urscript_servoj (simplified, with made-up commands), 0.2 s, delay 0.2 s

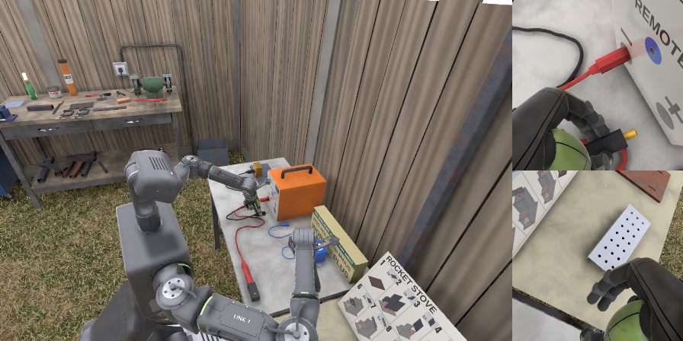R joints 99 54 -92 109 -92 106 -21, 452 -263 191, 17 35 -92, -21 -90 -38, 27, tips 14 25 124, 24 68 126, 6 67 125, -10 40 66, -22 39 59. L joints 80 48 -92 95 61 -80 140, 551 256 56, 23 -40 -89, -16 -91 37, 15, tips 15 -33 124, 24 -63 125, 6 -63 125, -10 -43 56, -22 -42 51. Torso joints 380. Base. Camera 15 -667 1047, 40 73 -56, 89 -46 3
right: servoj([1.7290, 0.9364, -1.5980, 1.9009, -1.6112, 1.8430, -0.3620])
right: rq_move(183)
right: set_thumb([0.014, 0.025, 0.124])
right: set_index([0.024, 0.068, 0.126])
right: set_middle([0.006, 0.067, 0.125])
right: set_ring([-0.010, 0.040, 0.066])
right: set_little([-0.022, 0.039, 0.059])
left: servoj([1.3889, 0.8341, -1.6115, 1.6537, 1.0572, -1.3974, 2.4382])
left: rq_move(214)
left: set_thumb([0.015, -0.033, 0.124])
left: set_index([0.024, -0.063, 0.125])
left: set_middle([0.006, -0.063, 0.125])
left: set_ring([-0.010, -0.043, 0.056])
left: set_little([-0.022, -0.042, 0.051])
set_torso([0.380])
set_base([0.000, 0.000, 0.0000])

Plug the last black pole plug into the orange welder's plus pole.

right: set_index([0.023, 0.068, 0.126])
right: set_middle([0.005, 0.068, 0.125])
right: set_little([-0.021, 0.039, 0.059])
left: servoj([1.3910, 0.8076, -1.6003, 1.6006, 1.0642, -1.3912, 2.4193])
left: rq_move(254)
left: set_thumb([0.018, -0.059, 0.113])
left: set_index([0.022, -0.049, 0.120])
left: set_middle([0.005, -0.049, 0.119])
left: set_ring([-0.010, -0.044, 0.055])
left: set_little([-0.021, -0.042, 0.051])
